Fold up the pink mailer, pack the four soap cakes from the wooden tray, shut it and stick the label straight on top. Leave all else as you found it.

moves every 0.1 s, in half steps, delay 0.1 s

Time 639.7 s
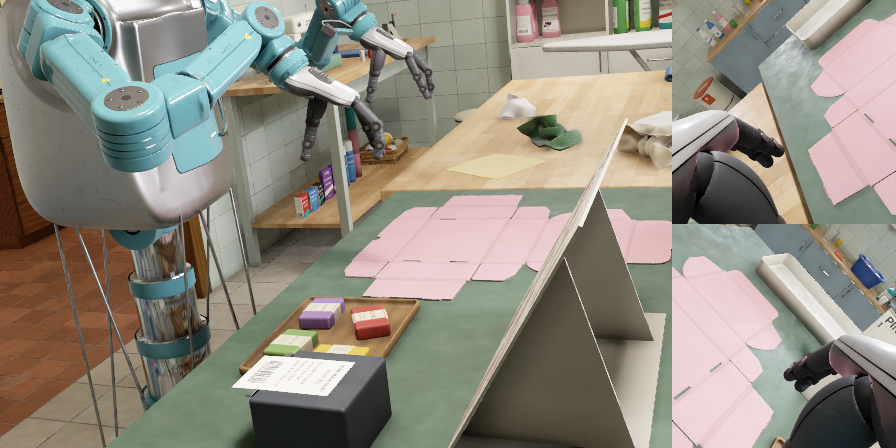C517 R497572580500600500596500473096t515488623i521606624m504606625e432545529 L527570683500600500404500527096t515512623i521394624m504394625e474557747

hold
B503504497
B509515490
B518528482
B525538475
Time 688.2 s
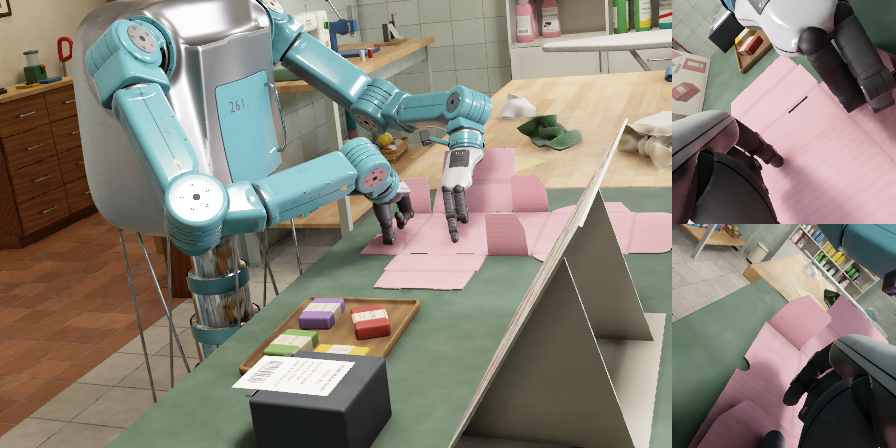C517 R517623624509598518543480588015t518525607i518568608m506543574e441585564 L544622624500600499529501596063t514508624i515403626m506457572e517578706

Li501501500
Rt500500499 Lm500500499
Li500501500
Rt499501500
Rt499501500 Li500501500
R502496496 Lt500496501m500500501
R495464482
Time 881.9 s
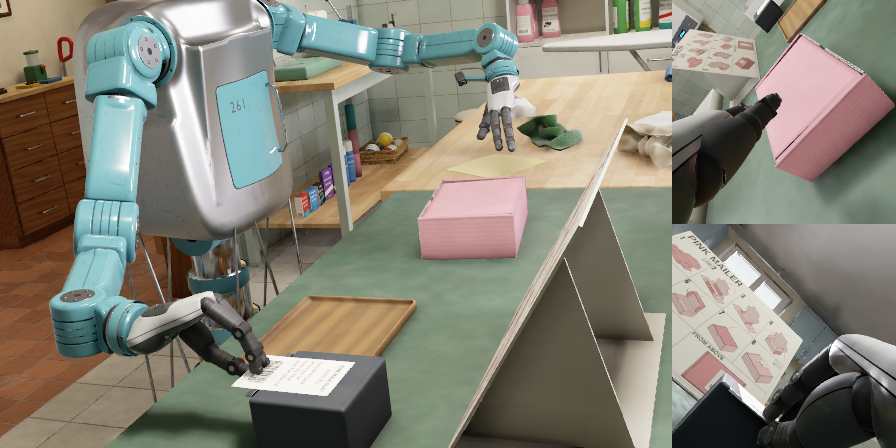C517 R467605472570564469559424474003t515537626i521555626m504556626e408587559 L576599664514599492520505598029t556396575i527357597m504346602e528555742

Rt501507497m500497498
Ri500494498
Rt501507498
Rt501508498i500493498m500496499
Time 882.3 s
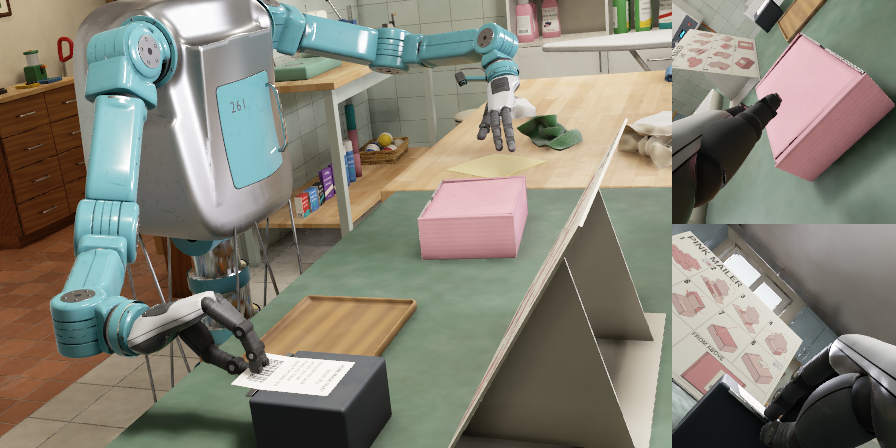C517 R467605472570564469559423474001t515539624i521555625m504557625e408587559 L576599664514599492520505598029t556396575i527357597m504346602e528555742

Rt501510497m500496498
R501494498i499492497
R503478497t501511496m500495498
R509458495t501512496i499490496
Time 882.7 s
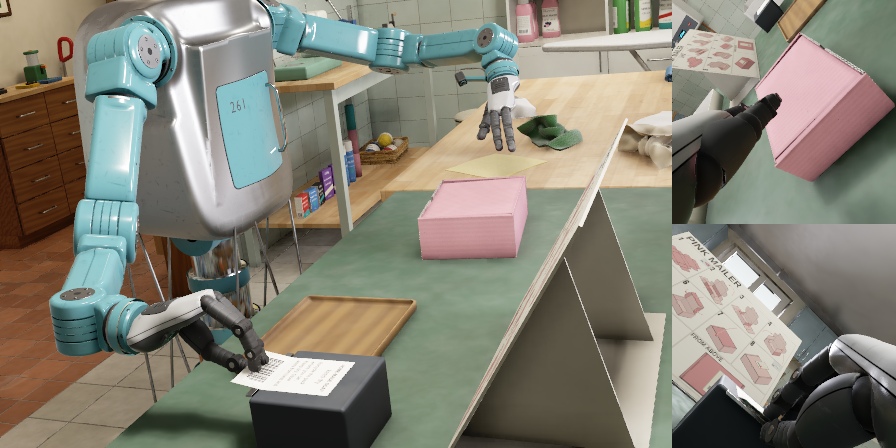C517 R467604472570564469559423474000t516541624i521554625m504555624e408587559 L576599664514599492520505598029t556396575i527357597m504346602e528555742

R517442492
R524430489t501511496i499490496m501497498
R530424487t501512496i499489496m501496498
R530418487t501513495m501495498
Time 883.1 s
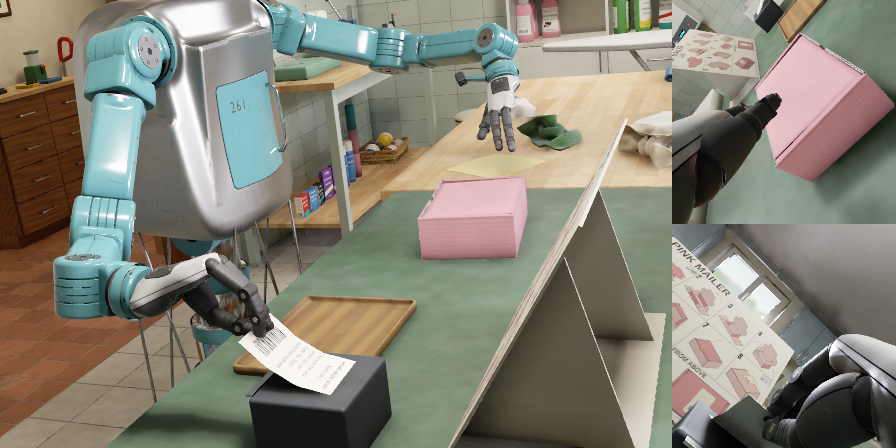C517 R471592470570565469559424474000t515542623i521553625m504554624e407585557 L576599664514599492520505598029t556396575i527357597m504346602e528555742

R527410488t501514494i499488495
R529418513504500511500t501515494m500494497
R540440554513498530500t501516493i498487494
R550458587520498544500t502517493m500493496
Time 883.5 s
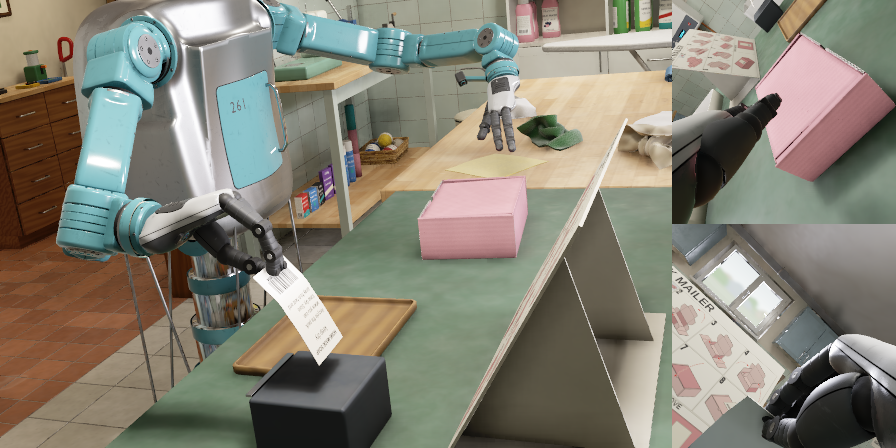C517 R477575471566570471564428472000t516543623i522552625m505554625e406580552 L576599664514599492520505598029t556396575i527357597m504346602e528555742

R554466597521498546500t502518492i497486494
R553470599521498542500t502519491m500493496
R551472598518498538500t502520491i498485493m500492496
R551476598516496533500t503521491i500483492
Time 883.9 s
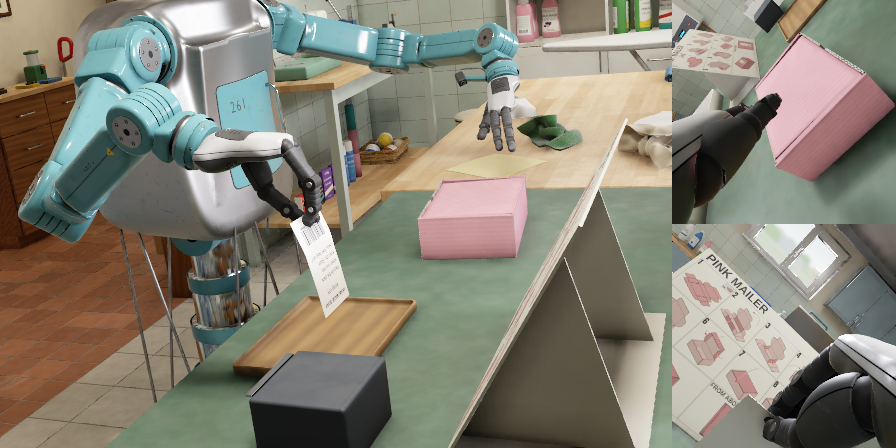C517 R487569492539590483583457465000t515543623i520552625m504554624e398571547 L576599664514599492520505598029t556396575i527357597m504346602e528555742

R551478598515496531500
R551480598512498527500
R551482598510498522500e555470478
R550486600510496517500e568492488
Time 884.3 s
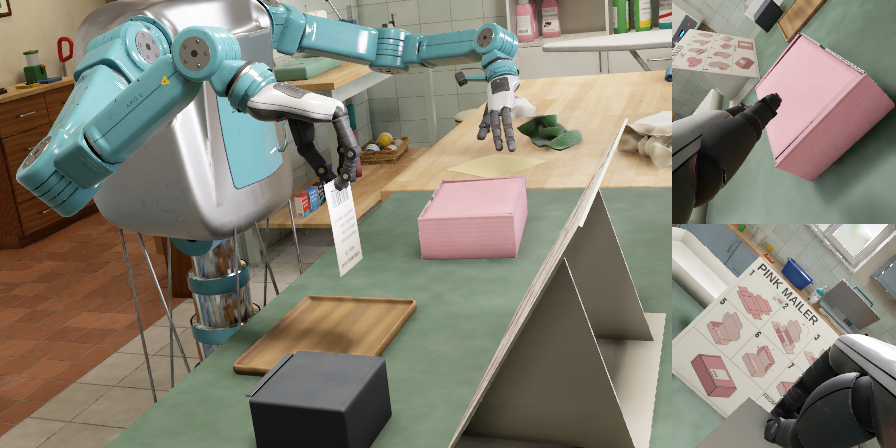C517 R497565513518598492591480463000t513543623i517552625m504553624e403559539 L576599664514599492520505598029t556396575i527357597m504346602e528555742

R551490603508496512500 Le501494503
R550492602505496509500
R550494602
R549496604502496501500
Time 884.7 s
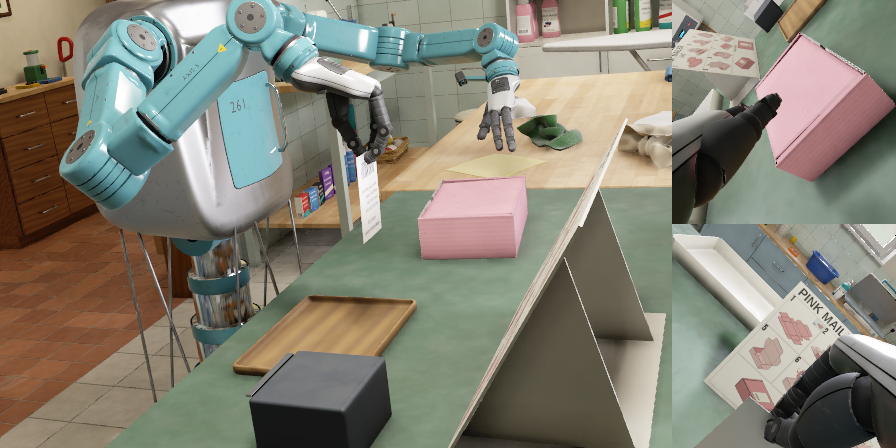C517 R507563535510599496593489465000t513543623i517552625m504553624e418558538 L576599664514599492520505598029t556396575i527357597m504346602e528554742

R549500604500496496500
R547502603498496490500
R545504602496496485500
R545506602495498482500i503482491m500494497
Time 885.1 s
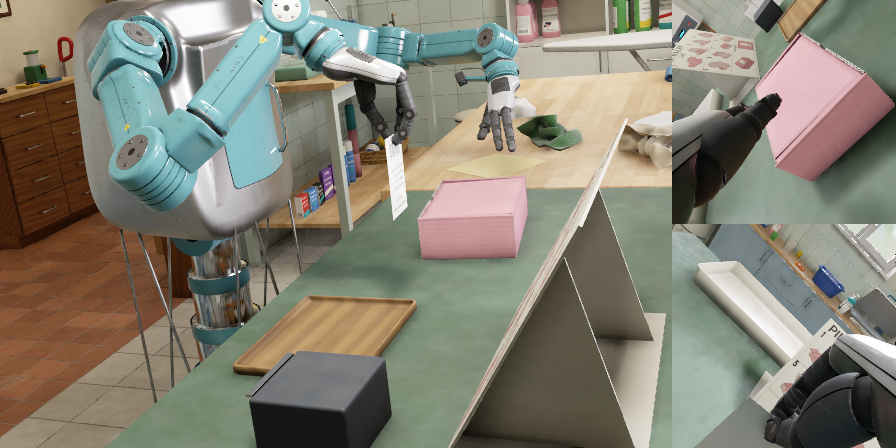C517 R517563557514599495593485467000t513543623i517552625m504553624e433562542 L576599664514599492520505598029t556396575i527357597m504346602e528554742

R544510604494498478500
R542514603492498473500
R542518603489496469500i501484492
R542520603487496464500
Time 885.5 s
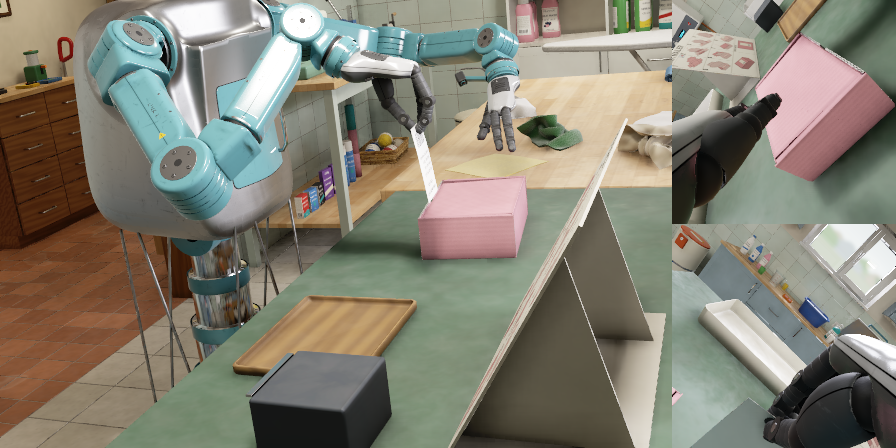C517 R527565578531594490589467470000t514543623i519552625m504553624e444569551 L576599664514599492520505598029t556396575i527357597m504346602e528554742

R541522603487498460500
R541526603485498454500i502482492
R541528601485498450500e503552564
R540530598484498447500e498548565
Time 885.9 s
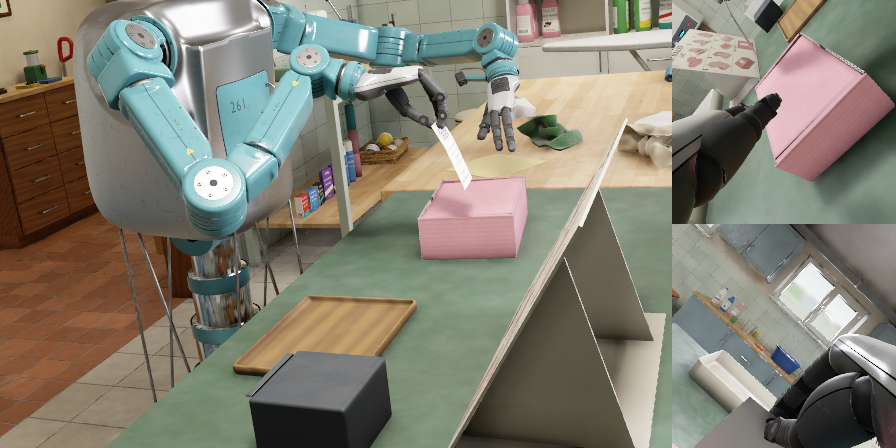C517 R537570600558579482576439476000t514543623i520552625m504553624e449580564 L576599664514599492520505598029t556396575i527357597m504346602e528554742

R538532595483498445500i498485493e495546567
R530540581484498452500t502522490i497487493e492540560
R521552557487496464500e490528544
R513546532492498477500
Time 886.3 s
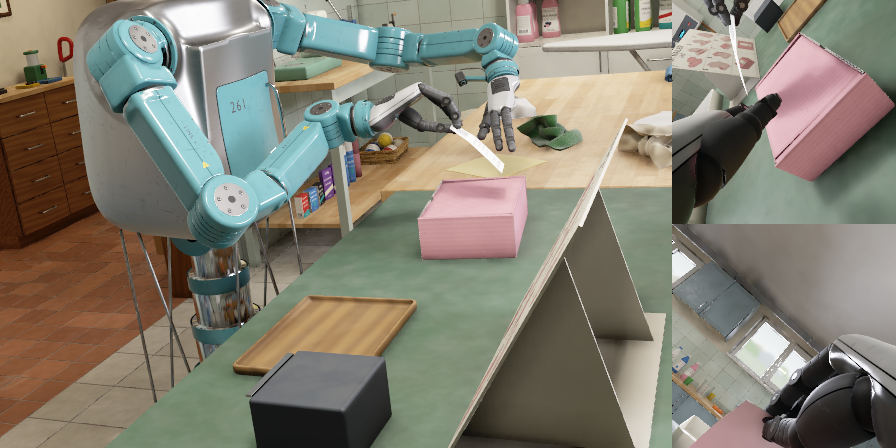C517 R545576618582552476550415485000t515543624i521552625m504554624e448590577 L576599664514599492520505598029t556396575i527357597m504346602e528554742

R506524511i499484493
hold
hold
hold
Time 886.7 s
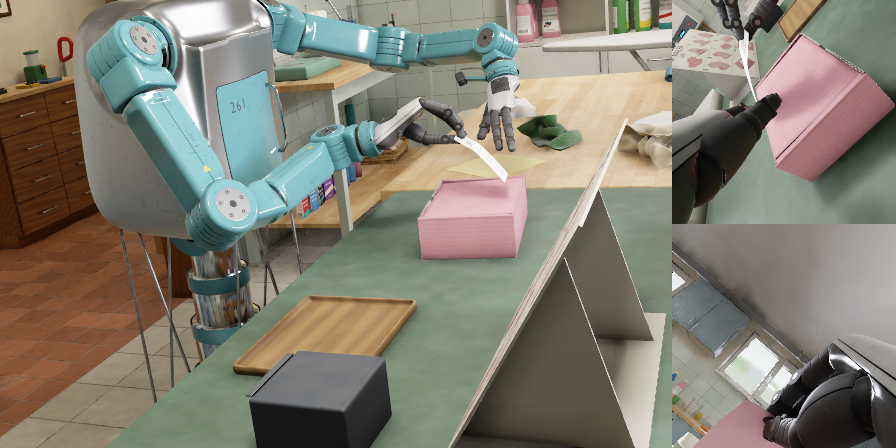C517 R547580621586545475543411487000t515543623i521552625m504554624e447592581 L576599664514599492520505598029t556396575i527357597m504346602e528554742

hold
hold
hold
hold
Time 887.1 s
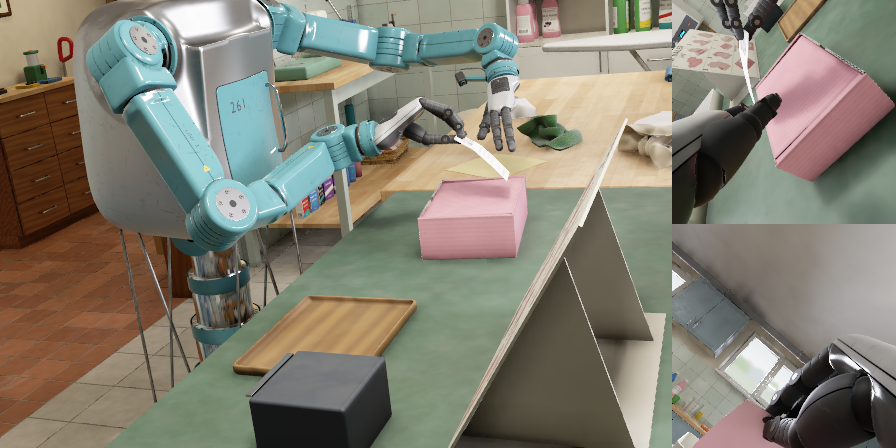C517 R547580621585546475544411487000t515543623i522552625m504554624e447592581 L576599664514599492520505598029t556396575i527357597m504346602e528554742

R504512502 L493506482
R507524503 L485510465
R506532502 L480512455
R499534502 L482512455
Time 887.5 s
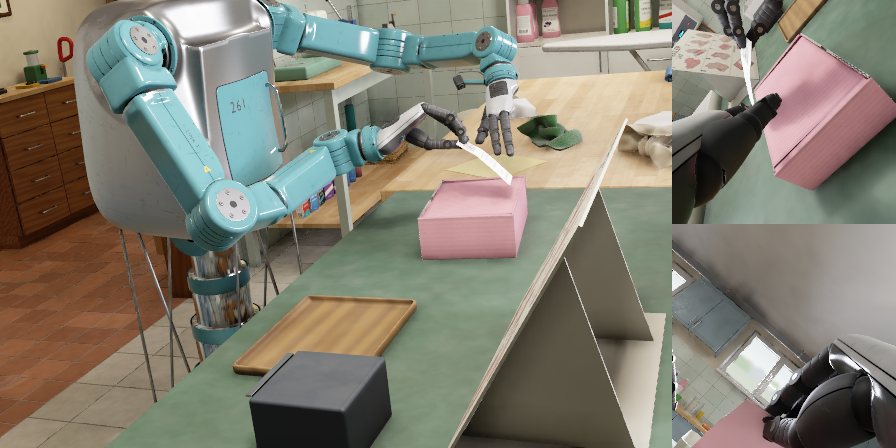C517 R548584621585546475544411487000t515543623i522552625m504554624e447592582 L574600659514599492520505598029t556396575i527357597m504346602e529555740

R488538503 L482512455
R478540506 L482512455
R475542507e482508501 L482510455
R477544508e484506502 L483512458
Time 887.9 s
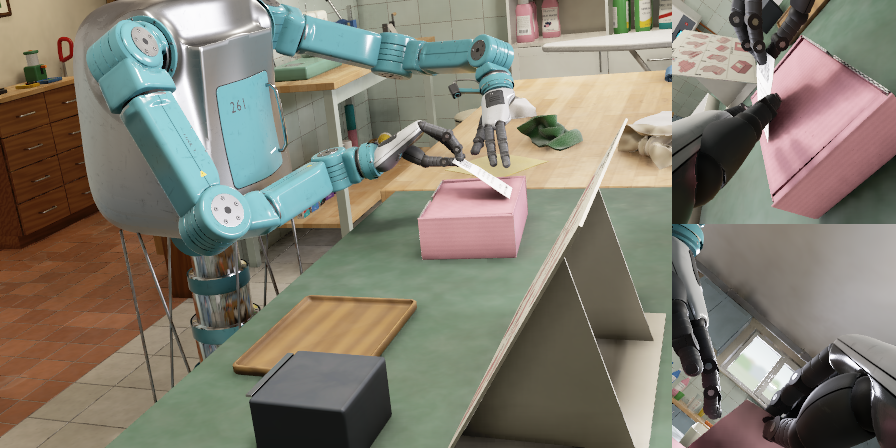C517 R545592622585546475544411487000t515543623i522552625m504554624e444594583 L570603650514599492520505598029t556396575i527357597m504346602e529557735

R482542505e485508504 L485516463
R488538503e489508506 L486522468
R492522503 L491528476
R497508501 L495532482
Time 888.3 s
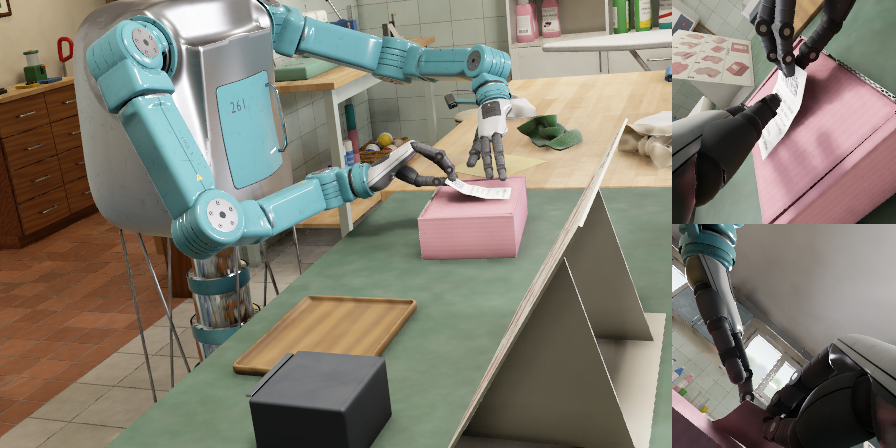C517 R541600623585545475544411487000t515543623i522552625m504554624e441596583 L567607642514599492520505598029t556396575i527357597m504346602e530559729

Rt503521491m501492496 L498534490
L497532497
L500520500
Li500501501
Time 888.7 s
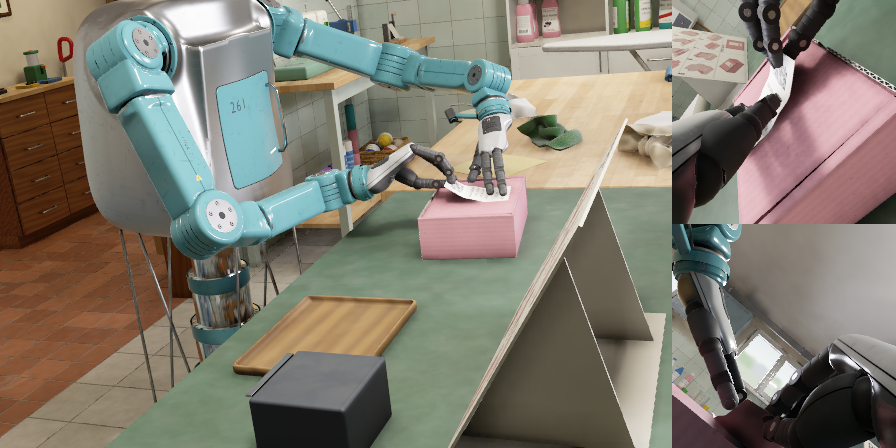C517 R541600623585546475544411487000t515543624i522552625m504553624e440596583 L567613640514599491520506598030t556396575i527356596m504345600e529562726

R500500500 Lm500502503
Li500501502m500503503
Lm500503504
R500498500t501511496i499492496m500497498
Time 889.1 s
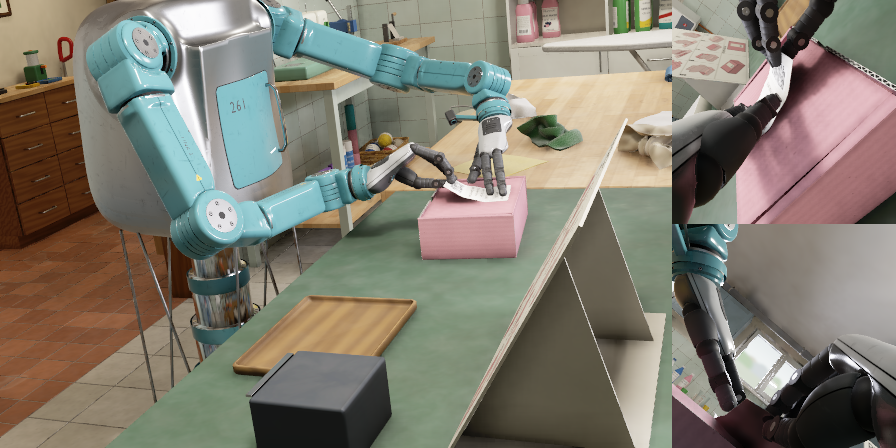C517 R541600623585546475544411487000t515543624i522552625m504553624e440596583 L567613640514599490520507598030t556396575i527356596m505345600e528562727

R500496500t500500499i500499500m500499500 Lm500503504
R500492500t500499500i500501500m500501500 Lm500502503
R500490500t500498500i500502500m500502500 Lm500502502
R502490501t500499500i500503500m500503500 L497498503
